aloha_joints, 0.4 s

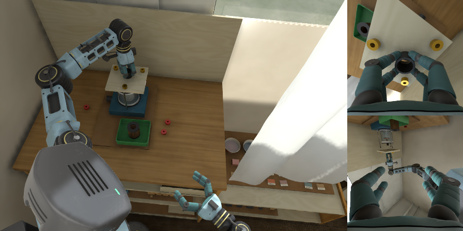R joints 47 46 -75 104 -25 48 -12, 357 38 220, -25 97 0, -97 -25 0, 80, tips 19 -48 131, 19 48 131, -19 48 131, -19 -48 131. L joints 60 89 -50 77 88 -100 -107, 392 601 254, 0 -1 -100, 9 100 -1, 13, tips 19 14 130, 19 -15 130, -19 -16 130, -19 15 130. Torso joints 785. Base. Camera 137 -150 1052, 33 46 -82, 86 -51 5
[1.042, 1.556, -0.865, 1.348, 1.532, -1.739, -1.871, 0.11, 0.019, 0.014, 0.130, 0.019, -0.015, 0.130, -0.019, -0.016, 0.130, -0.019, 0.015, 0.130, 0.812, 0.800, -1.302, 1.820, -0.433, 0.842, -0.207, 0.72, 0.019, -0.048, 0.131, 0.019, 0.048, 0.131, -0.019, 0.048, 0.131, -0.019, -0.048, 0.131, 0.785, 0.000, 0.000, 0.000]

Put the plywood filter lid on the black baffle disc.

[1.050, 1.538, -0.852, 1.272, 1.497, -1.751, -1.936, 0.00, 0.017, -0.011, 0.117, 0.021, 0.025, 0.101, -0.017, 0.024, 0.101, -0.017, -0.026, 0.100, 0.812, 0.801, -1.301, 1.821, -0.432, 0.844, -0.208, 0.72, 0.019, -0.048, 0.131, 0.019, 0.049, 0.131, -0.019, 0.048, 0.131, -0.019, -0.049, 0.131, 0.785, 0.000, 0.000, 0.000]
